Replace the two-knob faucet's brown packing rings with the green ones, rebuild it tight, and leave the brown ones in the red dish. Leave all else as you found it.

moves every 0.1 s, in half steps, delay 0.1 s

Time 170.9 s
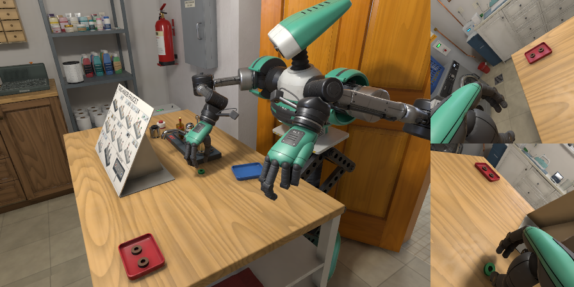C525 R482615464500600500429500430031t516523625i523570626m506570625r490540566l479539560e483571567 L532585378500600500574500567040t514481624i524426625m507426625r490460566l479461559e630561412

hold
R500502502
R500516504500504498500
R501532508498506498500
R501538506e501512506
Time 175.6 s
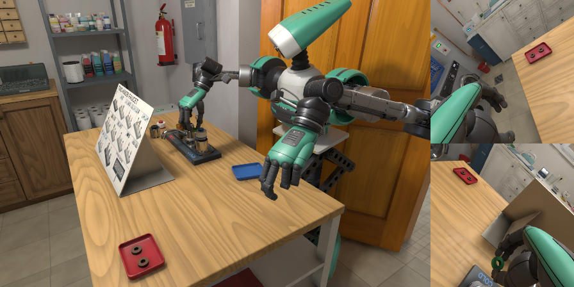C525 R476589484500600499422500437019t515529625i524563625m506563625r490540564l478539559e482561583 L532585378500600500574500567040t514481624i524426625m507426625r490460566l479461559e630561412

R469492578502510500500e511500573
R471492578500510500500e517494574
R472492580500508500500
R472492580502508500500
R472496580502508500500
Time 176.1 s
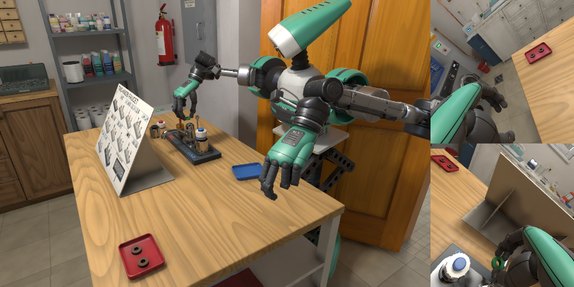C525 R468586505500600499417499444019t515529625i524563625m506563625r490540564l478539559e486561603 L532585378500600500574500567040t514481624i524426625m507426625r490460566l479461559e630561412

R469498578500508500500
R469504578500508500500
R471506578502508500500
R473506574502508500500
R476506565500508500500
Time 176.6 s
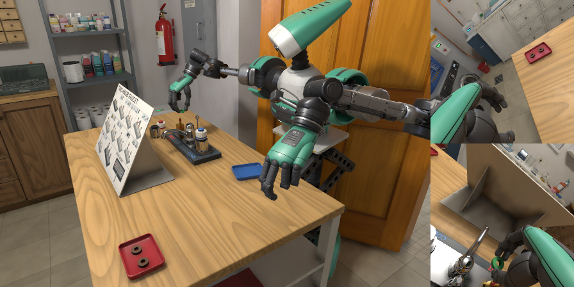C525 R461587527500600500413500450019t515529625i524563625m506563625r490540564l478539559e495564621 L532585378500600500574500567040t514481624i524426625m507426625r490460566l479461559e630561412

R482506551500506500500
R486504536500504500500
R492502519
hold
hold
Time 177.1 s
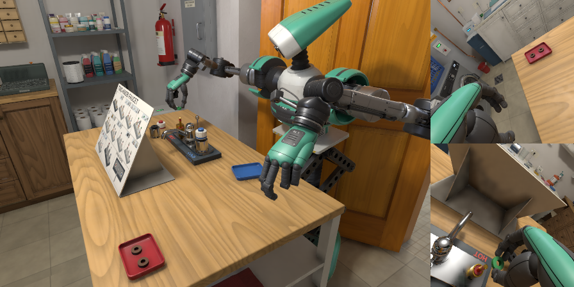C525 R456588540500600500411500454019t515529625i524563625m506563625r490540564l478539559e503564630 L532585378500600500574500567040t514481624i524426625m507426625r490460566l479461559e630561412

R503514496502502500500
R505530493
R503536494
R502532498
R502520500
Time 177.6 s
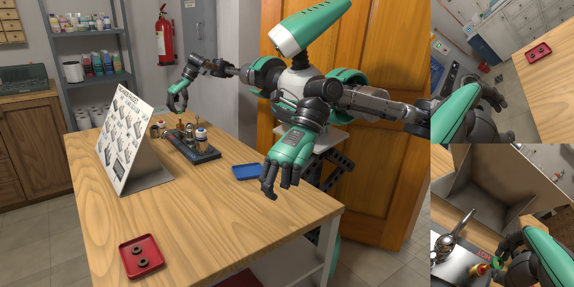C525 R457593538500600501411500455019t515529625i524563625m506563625r490540564l478539559e503565630 L532585378500600500574500567040t514481624i524426625m507426625r490460566l479461559e630561412

hold
hold
hold
R500502500
R498508500
R498510502
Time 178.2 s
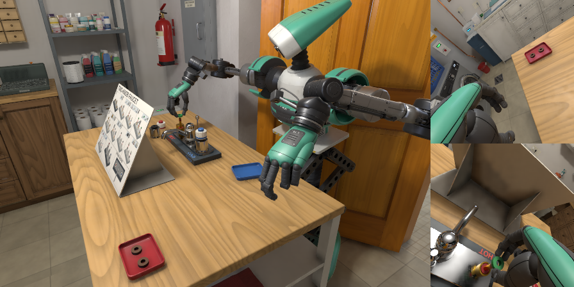C525 R457596538500600500411500455019t515529625i524563625m506563625r490540564l478539559e503566630 L532585378500600500574500567040t514481624i524426625m507426625r490460566l479461559e630561412

R500510502
R502510500
R500510500
R500510500
R500512500
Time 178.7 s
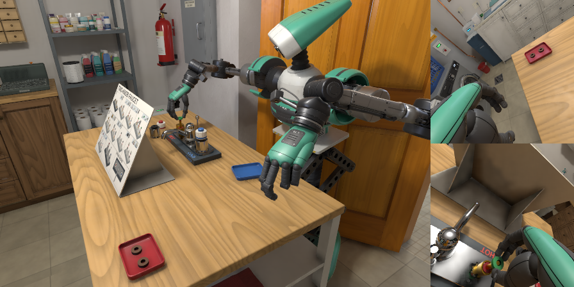C525 R457599538500600500411500455019t515529625i524563625m506563625r490540564l478539559e504566631 L532585378500600500574500567040t514481624i524426625m507426625r490460566l479461559e630561412

R500512500
R500510500
R500510500
R500512500
R500512502
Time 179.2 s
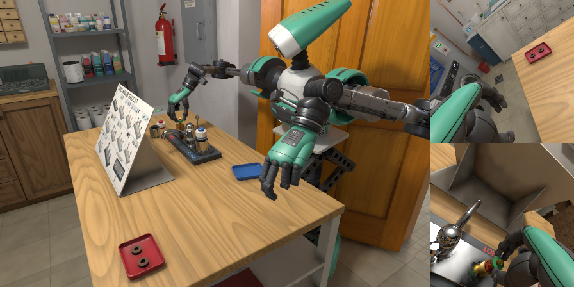C525 R457602538500600500411500455019t515529625i524563625m506563625r490540564l478539559e504567631 L532585378500600500574500567040t514481624i524426625m507426625r490460566l479461559e630561412

R500510502
R500510500
R500512500
R500512500
R500510502
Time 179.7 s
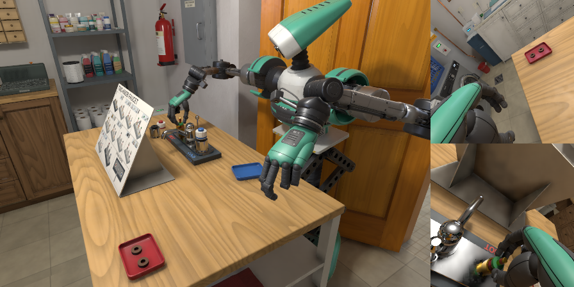C525 R457606538500600500411500455019t515529625i524563625m506563625r490540564l478539559e504567631 L532585378500600500574500567040t514481624i524426625m507426625r490460566l479461559e630561412

R500510502
R500510500
R500510500
R498512500
R498512500
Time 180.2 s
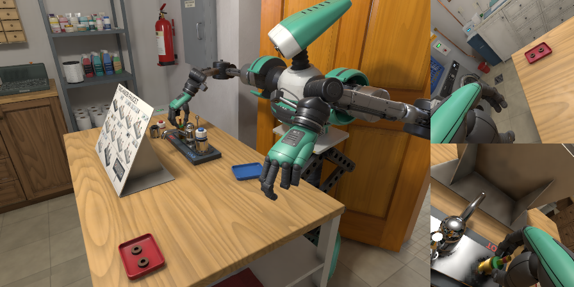C525 R457609538500600500411500455019t515529625i524563625m506563625r490540564l478539559e505568632 L532585378500600500574500567040t514481624i524426625m507426625r490460566l479461559e630561412

R500508502
R500500500
R500498500
hold
hold
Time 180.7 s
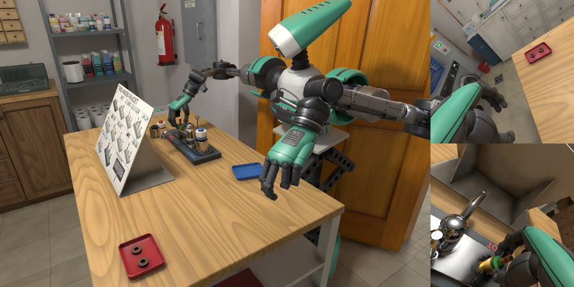C525 R457610539500600500411500455019t515529625i524563625m506563625r490540564l478539559e505568632 L532585378500600500574500567040t514481624i524426625m507426625r490460566l479461559e630561412

hold
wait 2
R500498500t500501500i500499500
R500496500t500499500i500501500
R500494500m500501500
R500492500t500498500i500502500m500502500
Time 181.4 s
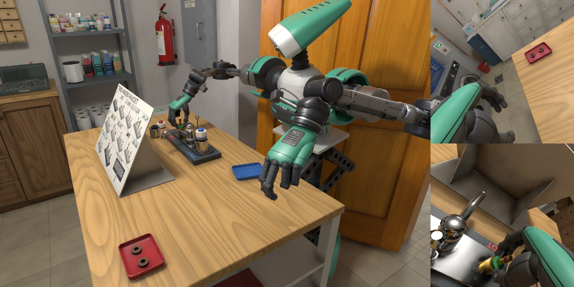C525 R457609539500600500411500455020t515528625i524564626m506563625r490540564l478539559e505568632 L532585378500600500574500567040t514481624i524426625m507426625r490460566l479461559e630561412

R500486500t500501500i500499500m500501500
R500474500t500499500i500501500m500502500
R502458500t500494500i500507500m500507500r500500501
R500436502t500488500i500513500m500513500l500500501
R499422508500502500500t500486500i500515500m500515500
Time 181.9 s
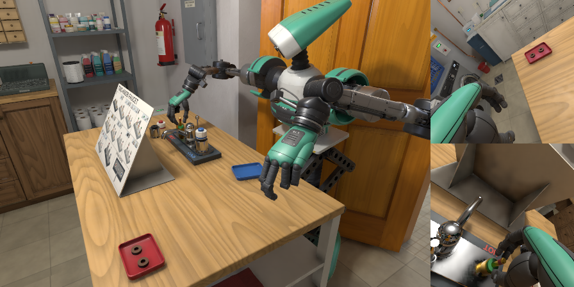C525 R457603539500600500411500455025t515526625i524566625m506566625r490540564l478539559e504567631 L532585378500600500574500567040t514481624i524426625m507426625r490460566l479461559e630561412

R494446537500510500500r500500501
R488484568500518500500
R486518582500522500500l501500500
R486538582500522500500
R487554576500522500500
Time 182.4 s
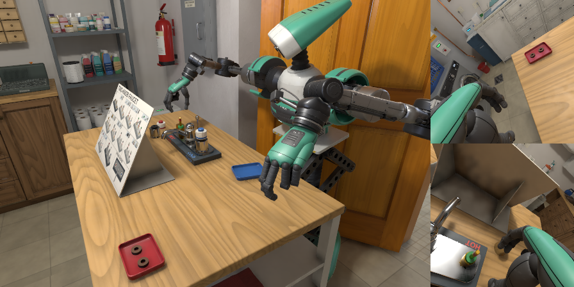C525 R454594551500600500406500466053t515513625i524581625m506581625r490540566l478539560e511565637 L532585378500600500574500567040t514481624i524426625m507426625r490460566l479461559e630561412

R486562570500520500500
R488562564500518500500
R489556560500516500500
R492544547500512500500
R494530531500510500500e515504506
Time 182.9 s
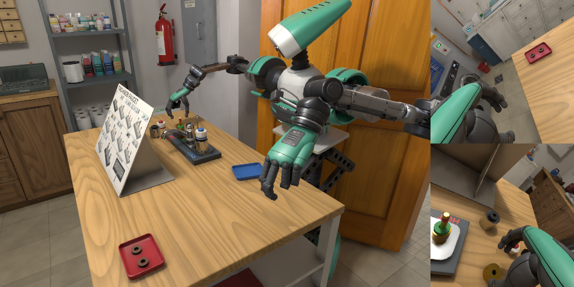C525 R451610570500600500401500483054t515512625i524581625m506581625r490540566l479539560e525563645 L532585378500600500574500567040t514481624i524426625m507426625r490460566l479461559e630561412

R498514514
hold
hold
hold
R501518496
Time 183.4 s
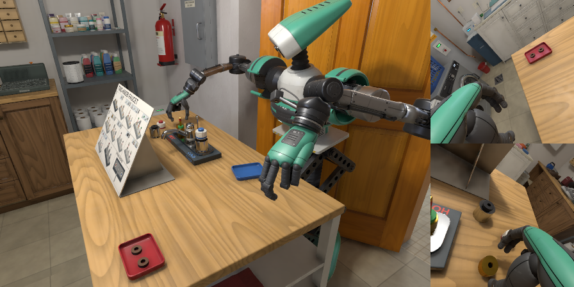C525 R451614574500600500401500487054t515512625i524581625m506581625r490540566l479539560e528563646 L532585378500600500574500567040t514481624i524426625m507426625r490460566l479461559e630561412

R503536492t500503500i500497500m500497500
R501542494t500509500i500492500m500491500
R500538498t500512500i500488500m500488500
R500522500500502500500t500512500i500489500m500488500
Rt501503499i500498499m500499499
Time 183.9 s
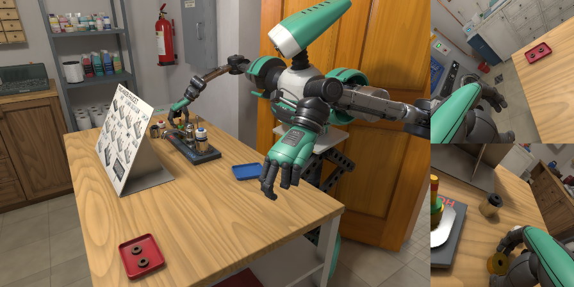C525 R451623573500600500401500487035t515521625i524572626m506572625r490540566l479539560e526564646 L532585378500600500574500567040t514481624i524426625m507426625r490460566l479461559e630561412

Rt501507498i499498499m500498499r500500498l500500499
Rt501512497i499495499m500496498r500500497l500500497
Rt501513497i499493499m500494498
Rt501513497i499492498m500493498r500500497l501500497
R500496500i499492498m500493498r500500497l501501498
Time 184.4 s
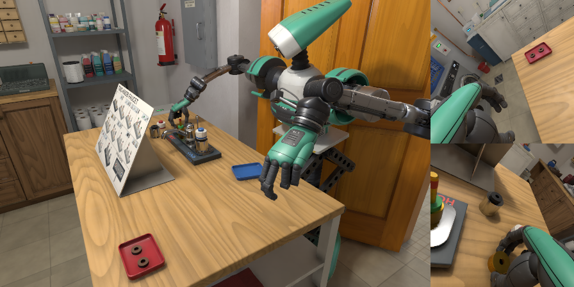C525 R451623573500600500401500488032t515524624i524571625m506570625r490540563l479539557e526564645 L532585378500600500574500567040t514481624i524426625m507426625r490460566l479461559e630561412

R500476500l501501498
R501454496r500500497l500500498
R504436485500492500500
R507428473500480500500r500501497l500500498
R508432463500464500500
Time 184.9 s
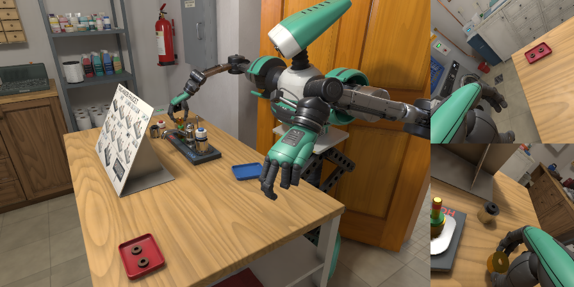C525 R452612571500600500401500484031t515523624i524570625m506569625r490540559l479540554e526563645 L532585378500600500574500567040t514481624i524426625m507426625r490460566l479461559e630561412

R507444459500454500500
R507450455500450500500t501513497m500496499r499501499l500501498
R510452448500450500500
R510454446500450500500
R510458446500450500500i499491498m500498499r500501499l500501499
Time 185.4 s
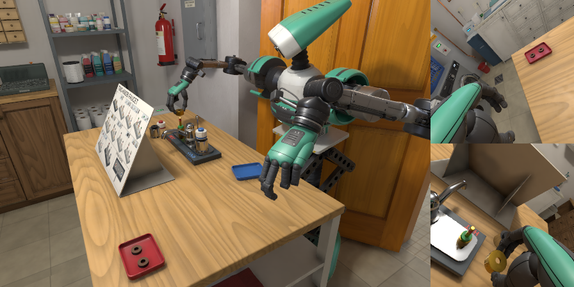C525 R454598558500600500417500444030t514524624i524571625m506567624r490541557l478541551e521564643 L532585378500600500574500567040t514481624i524426625m507426625r490460566l479461559e630561412

R510462446500448502500
R510468446500446500500
R510474448498448500500
R510480450498452500500
R507484461500462500500
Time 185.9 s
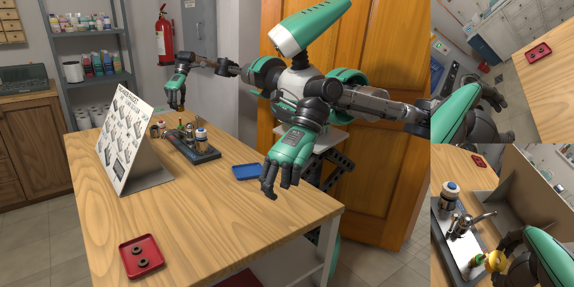C525 R456589543500600500454500411030t514524624i524571625m506567624r490542556l478542551e509565635 L532585378500600500574500567040t514481624i524426625m507426625r490460566l479461559e630561412

R505490473500474500500
R503494488500488500500
hold
R500498502498500500500
hold
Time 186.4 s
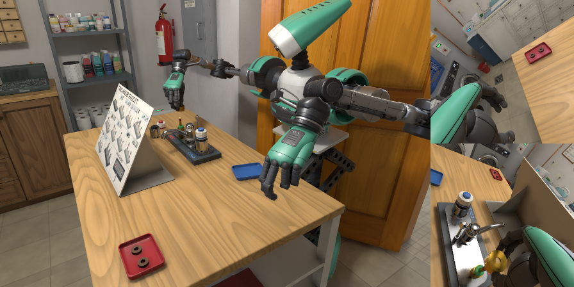C525 R457587538500600501469501405030t514524624i524571625m506567624r490542556l478542551e503566630 L532585378500600500574500567040t514481624i524426625m507426625r490460566l479461559e630561412

hold
R498510500500500496500
R494522503497500492500
R492534503497500492500
R494542503497500494500
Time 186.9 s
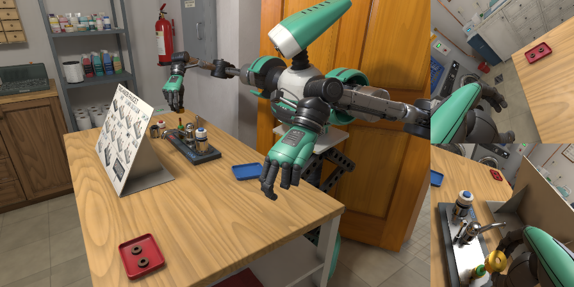C525 R456592539504600499469500405030t514524624i524571625m506567624r490542556l478542551e504567631 L532585378500600500574500567040t514481624i524426625m507426625r490460566l479461559e630561412

R496538502t503513497m500498500r500501500
R498528500
R500514500
hold
hold
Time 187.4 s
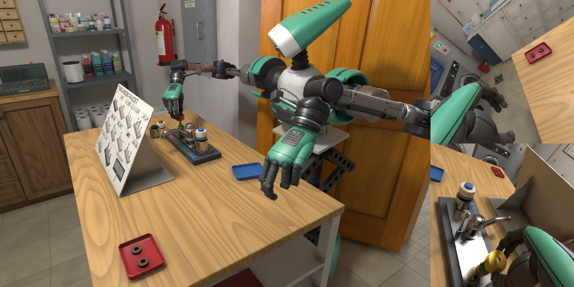C525 R455598539505600498469500405030t515524624i524571625m506567624r490543556l478542551e505568632 L532585378500600500574500567040t514481624i524426625m507426625r490460566l479461559e630561412

R502502502
R502506502
R500510500
R500512500
R500510500
R500510500
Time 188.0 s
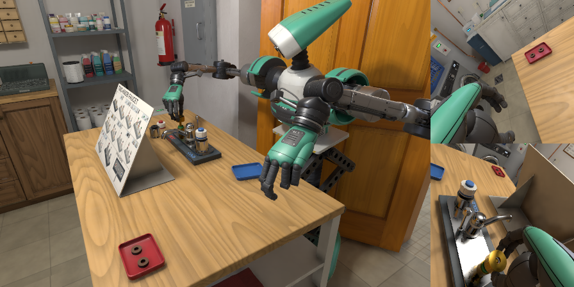C525 R455601539505600498469500405030t515524624i524571625m506567624r490543556l478542551e505568632 L532585378500600500574500567040t514481624i524426625m507426625r490460566l479461559e630561412

R502510500
R502510500
R500510500
R500510500
R500510500
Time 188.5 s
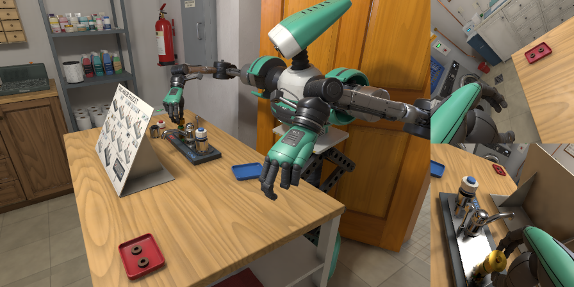C525 R456604539506600498469500405030t515524624i524571625m506567624r490543556l478542551e505568632 L532585378500600500574500567040t514481624i524426625m507426625r490460566l479461559e630561412

R500510500
R500510500
R500510500
R500510502
R500510502
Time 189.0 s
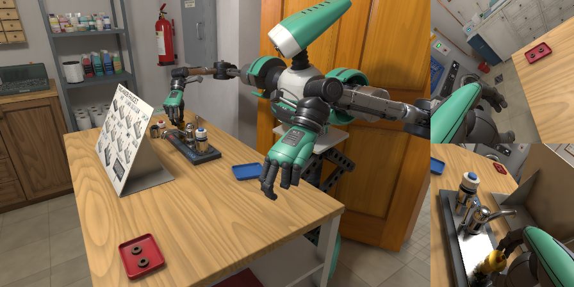C525 R456607539505600498469500405030t515524624i524571625m506567624r490543556l478542551e506569632 L532585378500600500574500567040t514481624i524426625m507426625r490460566l479461559e630561412

R500512500
R500512500
R500508500
R500498500
hold
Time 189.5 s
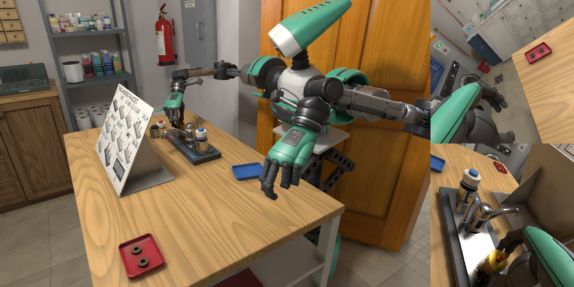C525 R456609539505600497469499405029t515525624i524571625m506567624r490543556l478542551e506569633 L532585378500600500574500567040t514481624i524426625m507426625r490460566l479461559e630561412

R500500500
hold
Rt502512498i498490498
hold
R502500500502518502500
R502502500507556505500
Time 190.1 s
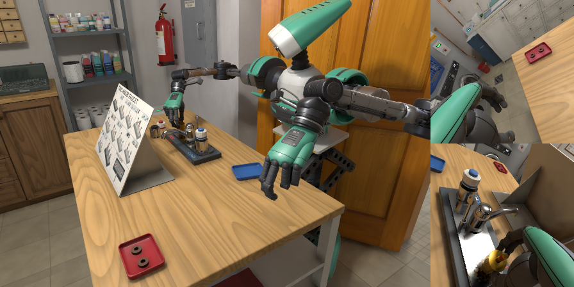C525 R455609539505600498468500405029t515524624i524571625m506567624r490543556l478542551e506569633 L532585378500600500574500567040t514481624i524426625m507426625r490460566l479461559e630561412

R504504500509586507500
R502504500505596505500
R500504500500590502500
R498502498500556502500
hold
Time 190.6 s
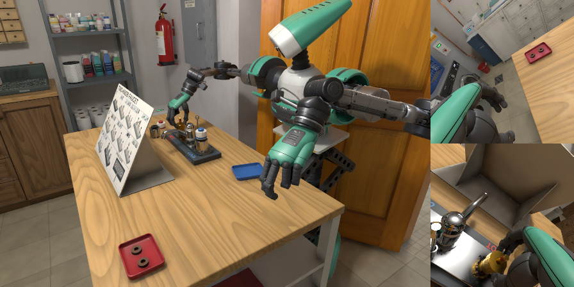C525 R456608539500600500412500452030t513523624i524569625m506567624r490543556l478542551e506569633 L532585378500600500574500567040t514481624i524426625m507426625r490460566l479461559e630561412

Rt505514497m500500501
R498504498500500500500
hold
R498500500
hold
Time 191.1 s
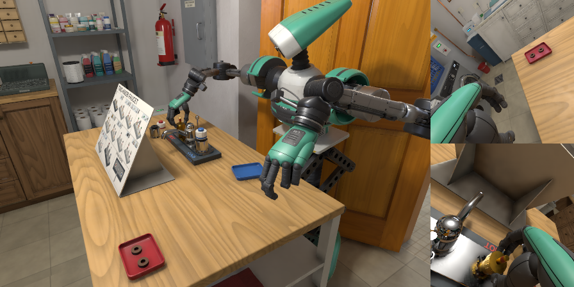C525 R456608539500600500411500455030t513523624i524569625m506567625r490543556l478542551e505569632 L532585378500600500574500567040t514481624i524426625m507426625r490460566l479461559e630561412

hold
hold
R498502498500502500500t504512498i499494499
R498504496t501504500i500498500
R498504498499500504500t500499500i500501500m500501500
R498504498495498509500t500499500m500502500
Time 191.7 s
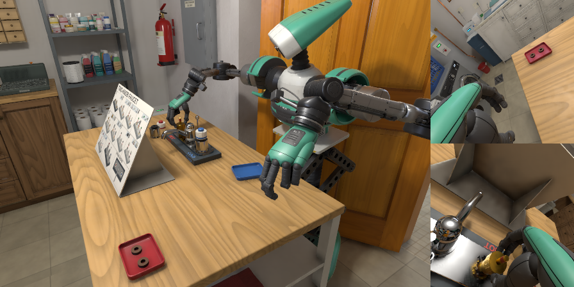C525 R456608539499600500410499456031t513521625i524569625m506567625r490543556l478542551e505569632 L532585378500600500574500567040t514481624i524426625m507426625r490460566l479461559e630561412

R500500498494498513500t501499500i500502500m500503500
R500496496494500513500t501499500i500503500m500503500
R498494496494500513500t501497500i500506500m500506500r500500501l500500501
R500494496494500513500t502492499i500511500m500512500r500499502l500499503
R500494496494500513500t503487499i500515500m500516500r500498506l501497504
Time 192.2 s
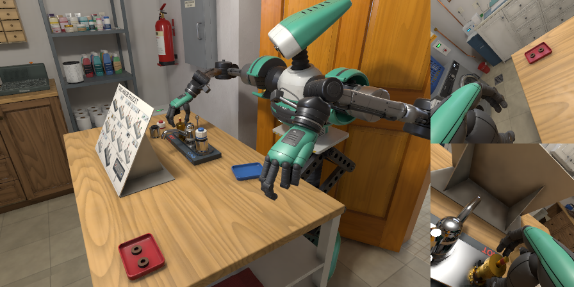C525 R455608538488599494412487455043t513515625i524574625m506572625r490543557l478542551e508568634 L532585378500600500574500567040t514481624i524426625m507426625r490460566l479461559e630561412

R500494496493500511500t503485499i500513500m500515500r500499504l500499504
R500494496493500511500t501492500l500499502
R500494498495500511500t500499500r500498503l500500502
R500496498497500508500r500498504
Rl501500502
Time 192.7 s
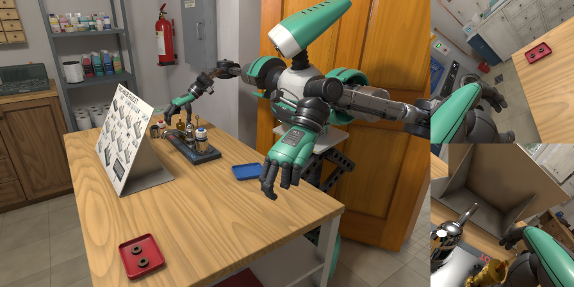C525 R455606537478597489414475456071t515503624i524589625m506589625r490540563l478539556e510568636 L532585378500600500574500567040t514481624i524426625m507426625r490460566l479461559e630561412

Rr500500502
Rr500501501l500500502
R498498500r500501501l500500502
R494498497
R491498491
R491498475
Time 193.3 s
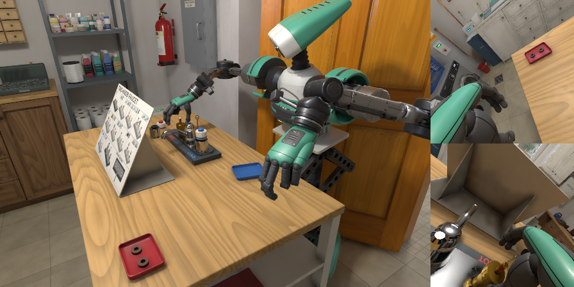C525 R454606536477597489414474456071t515503624i524589625m506589625r490540566l478539559e510568636 L532585378500600500574500567040t514481624i524426625m507426625r490460566l479461559e630561412

R491500461t500502501
R479500458498500500500t501505501
R462500466t501507501
R449500492t499510501
R446500519t497509500
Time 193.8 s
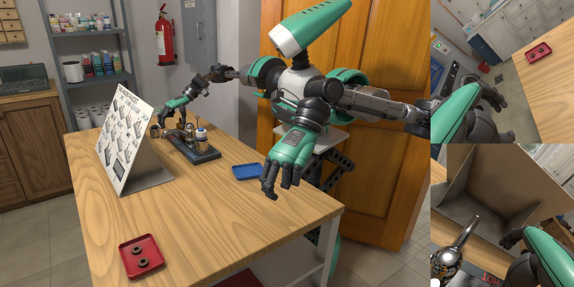C525 R448606528477597488414475456072t518501625i524589625m506589625r490540566l478539559e502572629 L532585377500600500574500567040t514481624i524426625m507426625r490460566l479461559e630561412

R469500544t494506500
R499500557t493502500
R526502545t493497500
R545502525t495493499
R548502500t499490499
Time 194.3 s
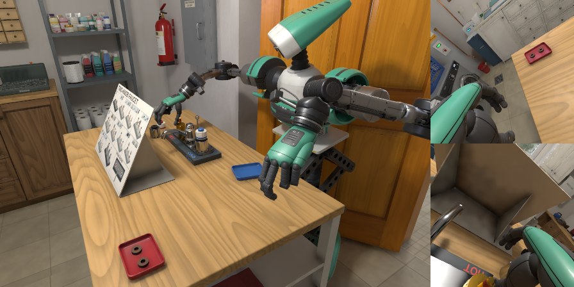C525 R445606538477597488414474457059t511515625i524589625m506589625r490540566l478539559e508569634 L532585378500600500574500567040t514481624i524426625m507426625r490460566l479461559e630561412

R544502480t504488500
R528502464t509490500
R509502455t513495501
R482502456t513501501
R461502464500500500500t509505501
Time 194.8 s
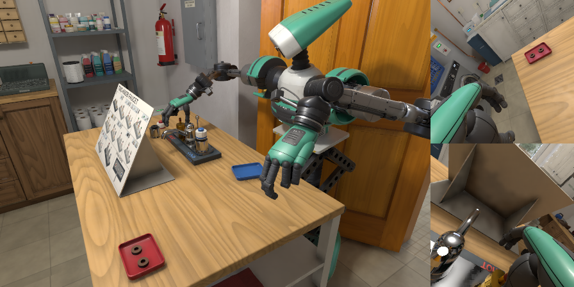C525 R452606530477597488414474456077t517497624i524589625m506589625r490540566l478539559e504571631 L532585378500600500574500567040t514481624i524426625m507426625r490460566l479461559e630561412

R448500490t503507501
R450500516t500506500
R473500542t496505500
R499500557t492503500
R526502549t490496500
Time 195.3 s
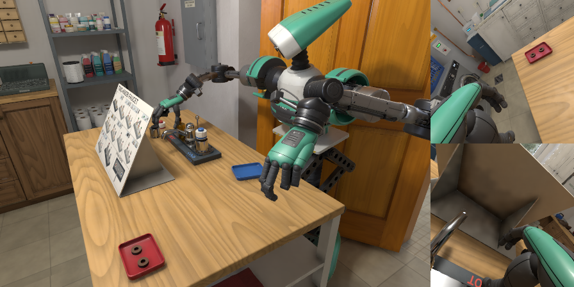C525 R442606534477597488414474457059t523515624i524589625m506589625r490540566l478539559e505570632 L532585377500600500574500567040t514481624i524426625m507426625r490460566l479461559e630561412

R546504529t490489500
R553504502t495485500
R548502480t500484500
R530502462t506488500
R509502455t509494500
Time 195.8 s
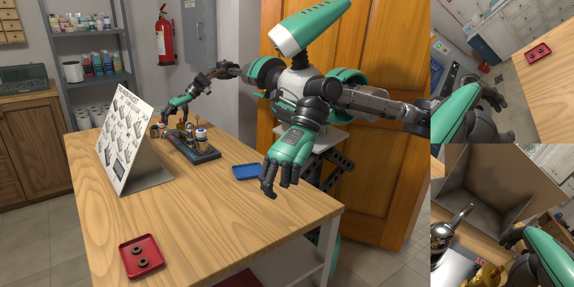C525 R452606536477597488414474456074t507500624i524589625m506589625r490540566l478539559e509568636 L532585378500600500575500567040t514481624i524426625m507426625r490460566l479461559e630561412

R483502458t508501500e464514466
R464500466t507505501
R450500490t503508501
R448500519t499508501
R469500544t495508500
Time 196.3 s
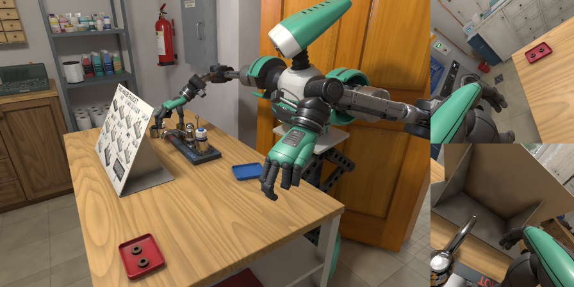C525 R444606529478597488414475456072t524502624i524589625m506589625r490540566l478539559e502572628 L532585377500600500574500567040t514481624i524426625m507426625r490460566l479461559e630561412

R499500557t491505500
R528502547t490499499
R546504529t492492499
R551504502t497488500
R546502480t501487500
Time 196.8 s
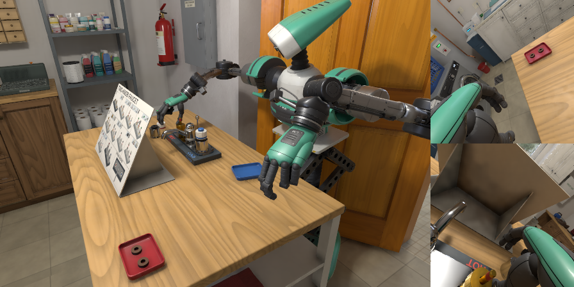C525 R448606539477597488414474456062t509512623i524589625m506589625r490540566l478539559e509568636 L531585378500600500575500567040t514481624i524426625m507426625r490460566l479461559e630561412

R530504462t506489500
R509504455t510494501
R484502456t512500501
R463502464t510505501
R448500490t504508501
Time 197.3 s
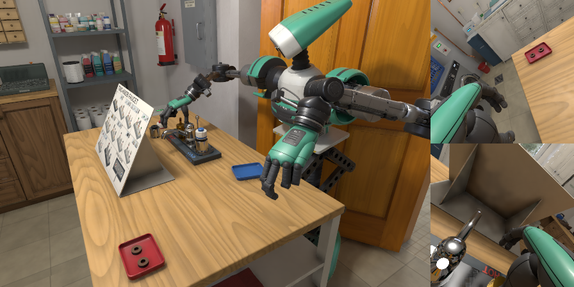C525 R451607529478597489414475456079t517495624i524589625m506589625r490540566l478539559e504571631 L532585378500600500574500567040t514481624i524426625m507426625r490460566l479461559e630561412

R448500517t500508501
R471500542t495506500
R499500557t492504500
R528502549t489498500
R548504528t491491500
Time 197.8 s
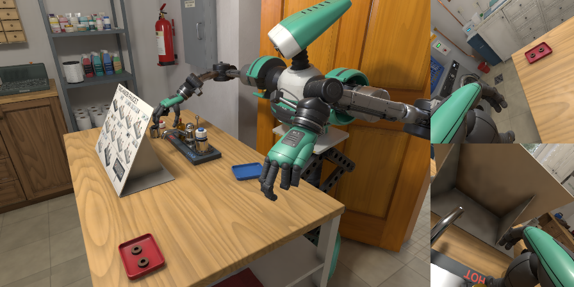C525 R443606536477597488414474457059t518514624i524589625m506589625r490540566l478539559e505570632 L532585377500600500574500567040t514481624i524426625m507426625r490460566l479461559e630561412

R557504503t496487500
R553502487t501487499
R535502486t506490499
Rt506496500
Rt504502501
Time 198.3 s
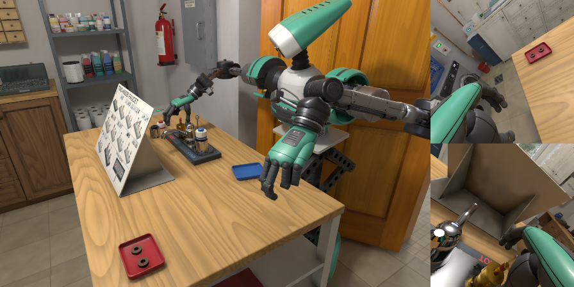C525 R454607536477597488414474456073t512501623i524589625m506589625r490540566l478539559e510568636 L532585378500600500574500567040t514481624i524426625m507426625r490460566l479461559e630561412

Rt502504501
R502500502502494500500i500496500m500497500
R506504503508466497500t500508500i500494500m500492500
R509508507511436495500t500512500i500494500m500490500
R509508509511422495500t500510500i500494500m500495500
